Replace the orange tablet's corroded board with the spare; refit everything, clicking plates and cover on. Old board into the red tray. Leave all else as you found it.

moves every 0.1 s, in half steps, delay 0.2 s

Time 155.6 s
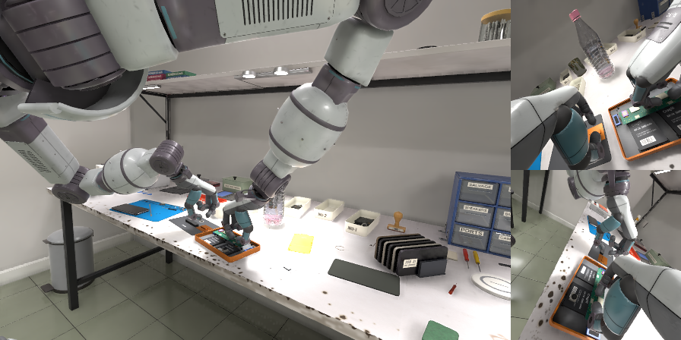C508 R488581431500600503437498577005t524539633i527575635m509555582e549437359 L456575459502600502438503422006t524461633i526423635m508445593e335554476

R508502508518500479500e489482540
R507502507518500479500e490488538
R507502507520500480500e493496533
R507502507520500480500e496504530
R504504504517500483500e499510524
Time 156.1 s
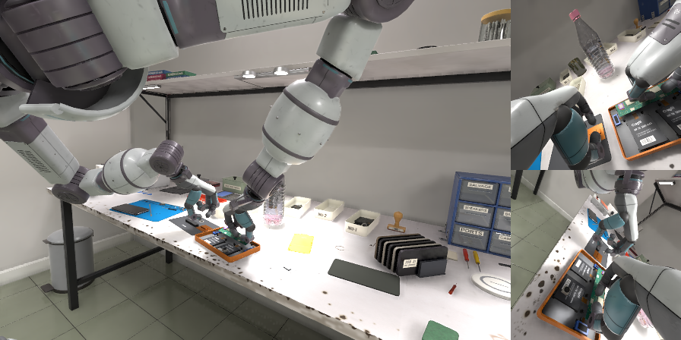C508 R492581434516597518436497577005t524539633i527575635m509555582e546432366 L456575459502600502438503422006t524461633i526423635m508445593e335554476

R504502504514500486500
hold
R501500501503500497500
hold
hold
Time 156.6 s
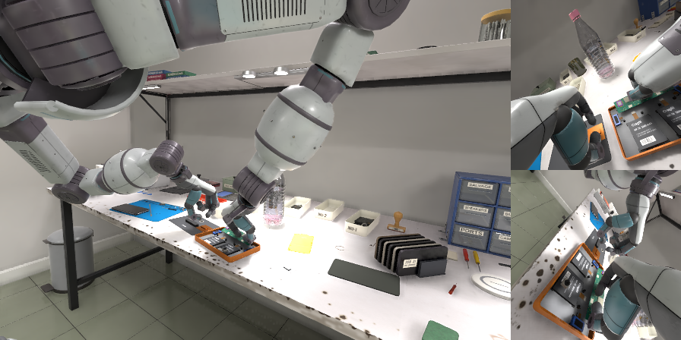C508 R494581436529591531436495576005t524539633i527575635m509555582e546434371 L456575459502600502438503422006t524461633i526423635m508445593e335554476

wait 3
R500504503499496501500
R500510503494494503500
R500512503494494503500
R500510503497496503500
R499508501
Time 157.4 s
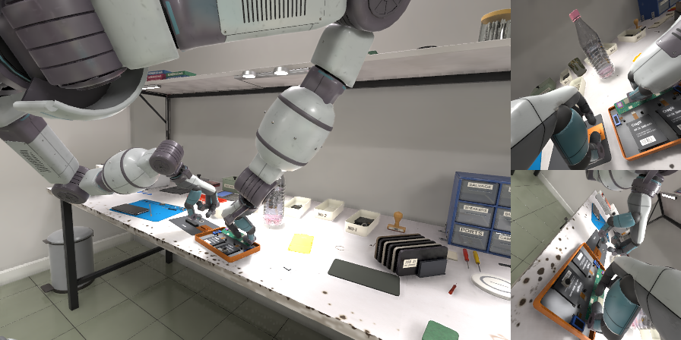C508 R493583437527592529434496575005t524539633i527575635m509555582e546434371 L456575459502600502438503422006t524461633i526423635m508445593e335554476

R499508499
R499506499497500503500
R499504499496498504500
R499500499496498504500
R499500499496496504500
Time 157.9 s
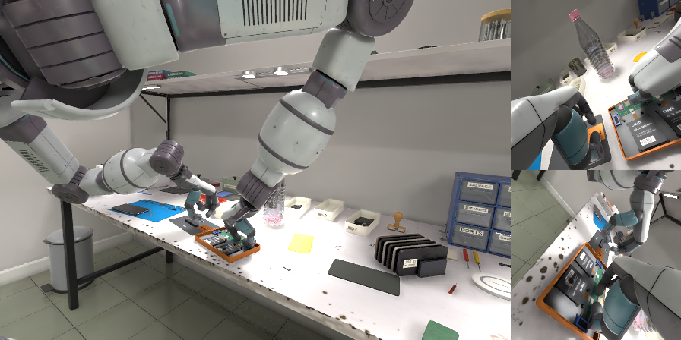C508 R493585437525593528433496574005t524539633i527575635m509555582e547436371 L456575459502600502438503422006t524461633i526423635m508445593e335554476

R499500499496496504500
R499500499496496504500
hold
hold
hold
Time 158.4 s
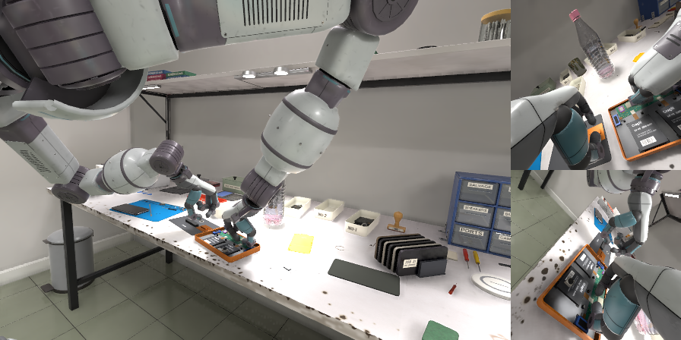C508 R492585436520595525430496572005t524539633i527575635m509555582e547437368 L456575459502600502438503422006t524461633i526423635m508445593e335554476

hold
R499502499
R497502500
hold
hold
R500500500
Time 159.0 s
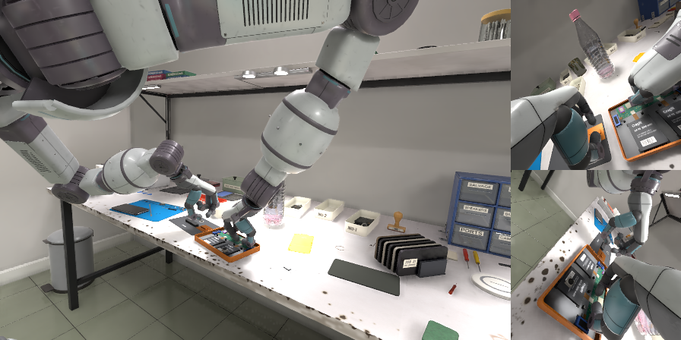C508 R492585436520595525430496572005t524539633i527575635m509555582e548437368 L456575459502600502438503422006t524461633i526423635m508445593e335554476

hold
hold
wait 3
R500500500500500503500
R500500500499500504500
R499500499499500504500
